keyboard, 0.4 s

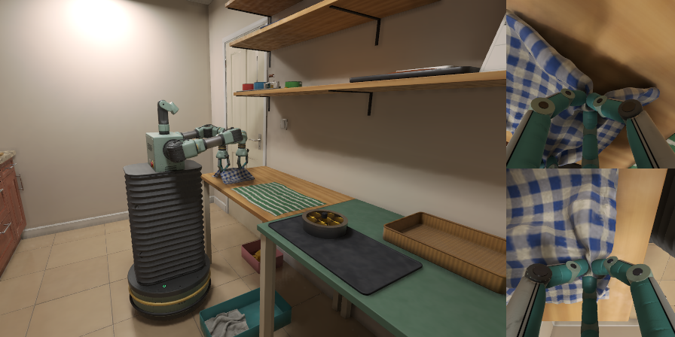R -223 471 1887, 0 100 0, -100 0 -1, 4, tips 0 -12 144, 9 4 143, -8 3 142. L -84 470 1968, 0 100 0, 100 0 1, 5, tips 0 3 145, 10 -9 146, -13 -8 142. Base. Camera 546, 0 24 97, 100 -1 0

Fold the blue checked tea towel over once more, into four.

R> a1 r34 w3 k1 z3 L> a3 r33 w1 z8
